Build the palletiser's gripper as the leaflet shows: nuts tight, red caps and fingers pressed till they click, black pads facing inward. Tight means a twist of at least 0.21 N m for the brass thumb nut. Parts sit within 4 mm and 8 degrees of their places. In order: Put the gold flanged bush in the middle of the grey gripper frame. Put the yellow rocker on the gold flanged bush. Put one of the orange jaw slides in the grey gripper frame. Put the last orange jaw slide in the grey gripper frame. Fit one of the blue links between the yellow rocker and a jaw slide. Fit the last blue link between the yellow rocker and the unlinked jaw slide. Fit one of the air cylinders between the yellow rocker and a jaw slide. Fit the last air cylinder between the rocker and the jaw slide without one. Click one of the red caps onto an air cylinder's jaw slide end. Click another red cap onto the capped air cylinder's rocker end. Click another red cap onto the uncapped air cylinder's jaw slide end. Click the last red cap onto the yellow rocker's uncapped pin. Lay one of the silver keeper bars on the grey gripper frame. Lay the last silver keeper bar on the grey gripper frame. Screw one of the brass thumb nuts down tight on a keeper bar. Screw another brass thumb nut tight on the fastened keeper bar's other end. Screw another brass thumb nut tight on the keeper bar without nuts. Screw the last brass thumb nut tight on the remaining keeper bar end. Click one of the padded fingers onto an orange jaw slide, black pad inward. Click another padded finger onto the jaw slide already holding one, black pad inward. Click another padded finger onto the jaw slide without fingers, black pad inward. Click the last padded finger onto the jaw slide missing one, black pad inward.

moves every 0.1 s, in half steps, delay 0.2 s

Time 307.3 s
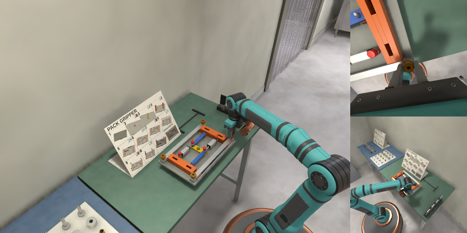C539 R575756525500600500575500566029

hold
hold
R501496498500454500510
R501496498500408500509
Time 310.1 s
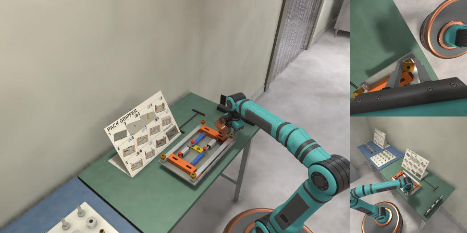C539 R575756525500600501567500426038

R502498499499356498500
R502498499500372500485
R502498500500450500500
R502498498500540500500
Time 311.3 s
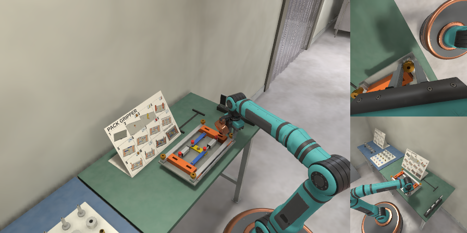C539 R575756525500600500534500406029

R500498498500642500500
R500498500500642500500
R500498500500644500500
R500498500501644502500
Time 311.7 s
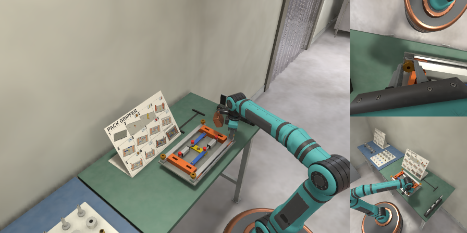C539 R575756525500600500453500412029

R500498500501644502500
R500498500502644501500
R500498500502644501500
R500496500502644500500
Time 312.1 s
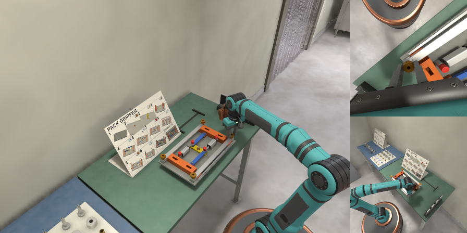C539 R575756525500600499403500476028

R502496500502642500500
R502496500500642500500
R502496499500642500500
R502496499500644500500
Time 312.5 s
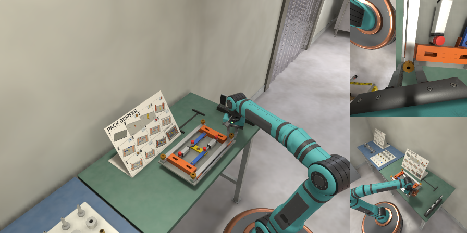C539 R575756525500600500417500555028

R503496500500644500500
R503496499500646500500
R501496498500644500490
R500498498500610500490
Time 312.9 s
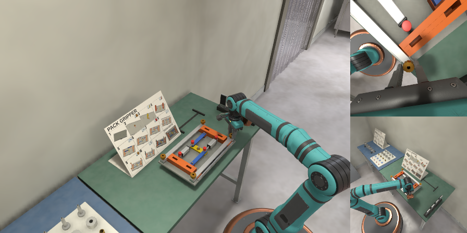C539 R575756525499600500484500599030

R500498500500562500500
R502498500
hold
hold
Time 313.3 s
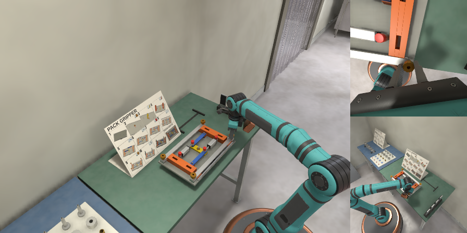C539 R575756525500600500530500595028

R502498499500504500504
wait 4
R502498499500532500500
R502498499500556500500
R502498499500554500500
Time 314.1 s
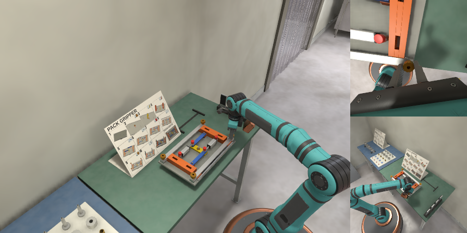C539 R575756525500600500531500595028

R502498499500534500490
hold
hold
hold
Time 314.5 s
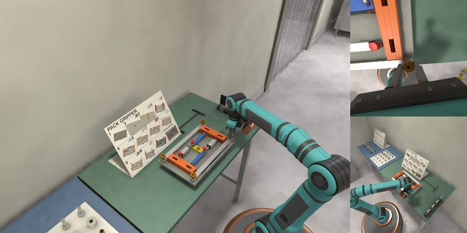C539 R575756525500600500554500584029

hold
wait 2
R500498500500502500511
hold
hold
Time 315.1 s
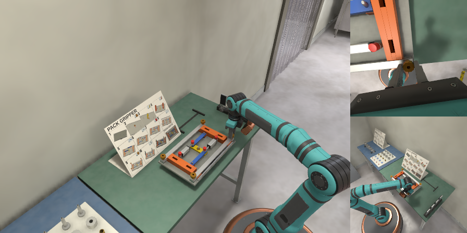C539 R575756525500600500555500584031

hold
R504484499500498500500
R507458503500492500500
R520440523500476500500
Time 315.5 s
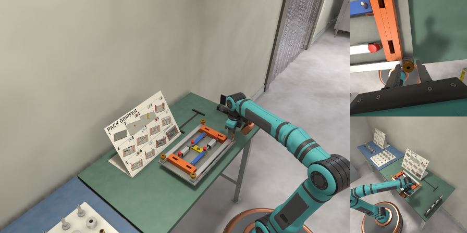C539 R575756525500600500555500584040

R543434553500452500503
R566446584500432500505
R580460603500420500500
R586474611502414499500
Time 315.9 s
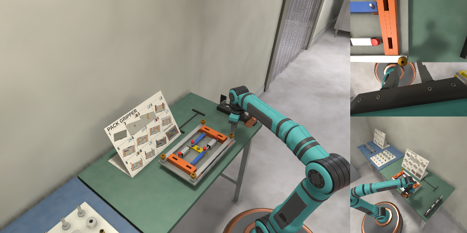C539 R580746532500600499535501594045

R589482614502414500500
R591486614502414500504
R592488615502416500500
R593490614502416498500
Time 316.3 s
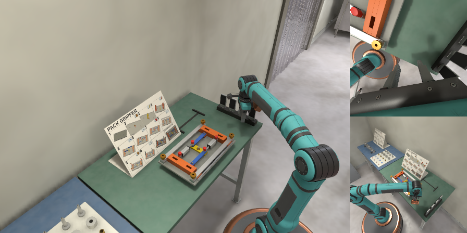C539 R594743551499600499486501599049

R592492614502416499500
R586498608501420498504
R578506598501428498500
R559512572501444498500
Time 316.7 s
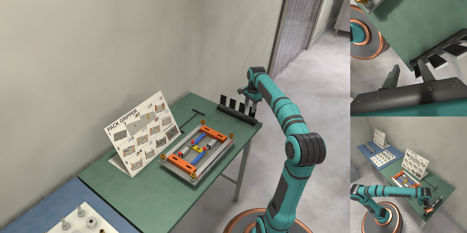C539 R609741570499600499442500581053

R536514540503466500500
R515510516
hold
hold
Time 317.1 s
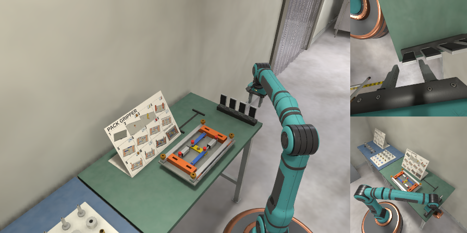C539 R617744580500600500423500564053

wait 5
R499498496
hold
hold
hold
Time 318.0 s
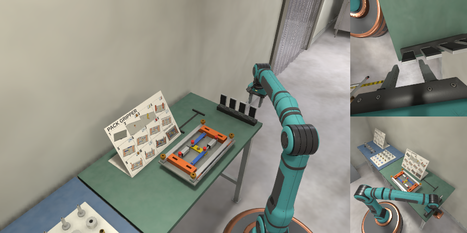C539 R617744580500600500423500564053

R497516497
R496534498
R496546498
R497542497
R499532496
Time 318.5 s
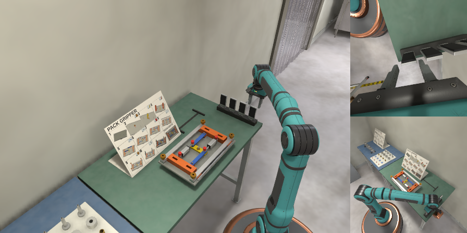C539 R616748580500600500423500564053

R499524496
R500514497
hold
hold
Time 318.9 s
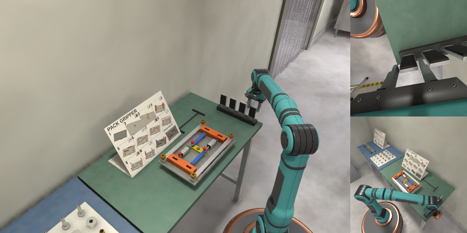C539 R616754580500600500423500564053

hold
R500498497500500500477
hold
hold
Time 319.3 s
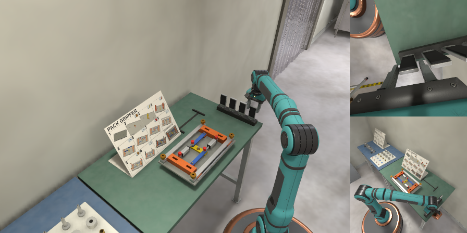C539 R616754580500600500423500564045

hold
R500484497
R500462497
R496436493
R488416486
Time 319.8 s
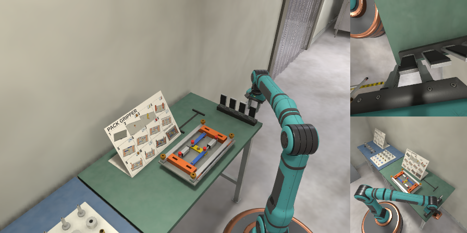C539 R616753580500600500423500564044

R469412469
R444416445
R420432423
R409446409
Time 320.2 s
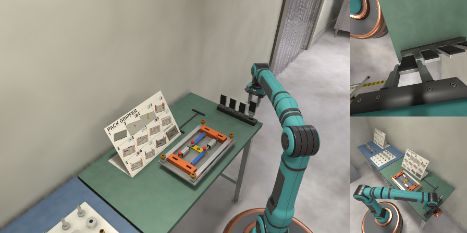C539 R612739576500600500423500564044

R402460404
R401470403
R399478404
R400480401
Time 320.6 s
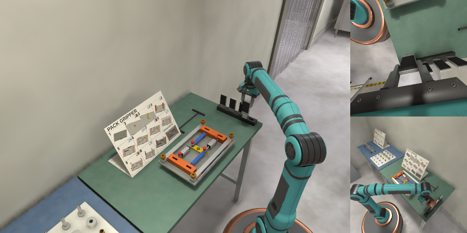C539 R596732561500600500423500564044

R400480401
R398480400
R398480403
R398484403
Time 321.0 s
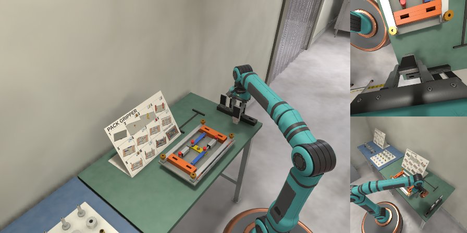C539 R579729545500600500423500564044

R406492409
R420502423
R444510445498498501500
R469510469
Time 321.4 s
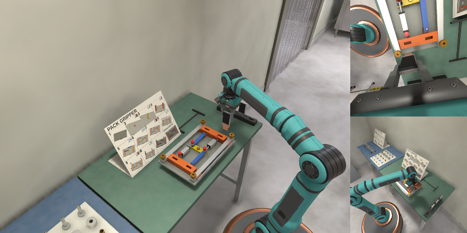C539 R563728530500600501423500564044

hold
hold
hold
hold
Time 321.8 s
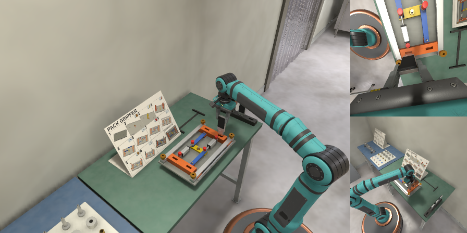C539 R559729526500600500423500563044

hold
hold
R502498499
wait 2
R500506497500502500500
R500512497
R500518497
R500520497
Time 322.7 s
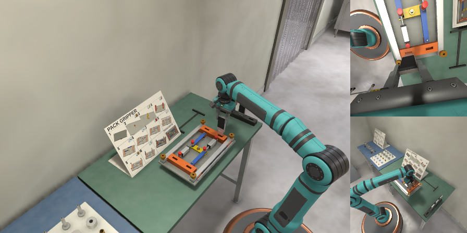C539 R559731526500600500423500564044

R500524497
R500530497
R502532499
R502532499
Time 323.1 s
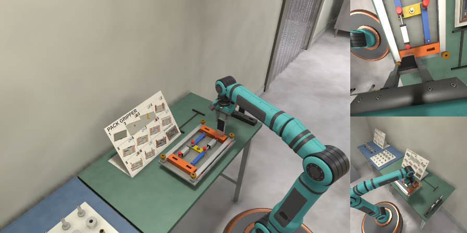C539 R559735526500600500423500564044

R502528499
R500524497
hold
hold
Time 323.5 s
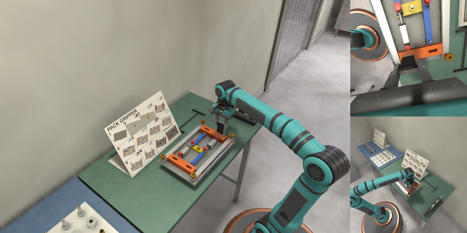C539 R559739526500600500423500564044

R502504499
R502496499
R502494499
hold
hold
R502494499500500500514
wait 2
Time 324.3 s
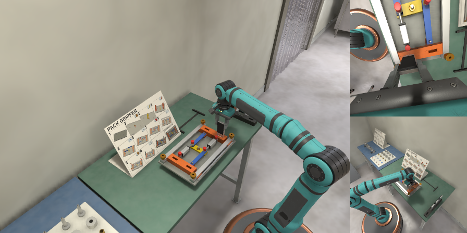C539 R559739526500600500423500564048

hold
R500494497
R500474497
R503452500
R509430511
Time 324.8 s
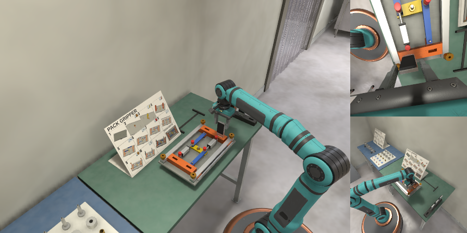C539 R559738526500600500423500564058

R519424526
R539430553
R559446581
R572464602
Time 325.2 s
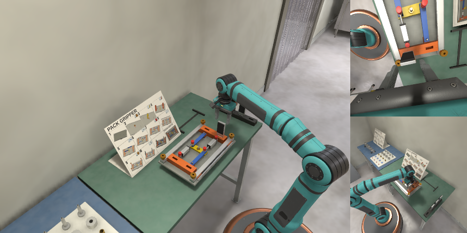C539 R561728529500600500423500564058

R579480611500500500497
R581490612
R582496614
R582498614
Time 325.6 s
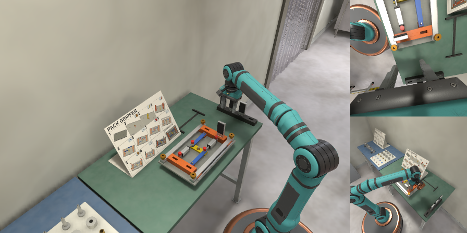C539 R572722545499600499423500564055

R582498614
R582502614
R580508613
R579522611
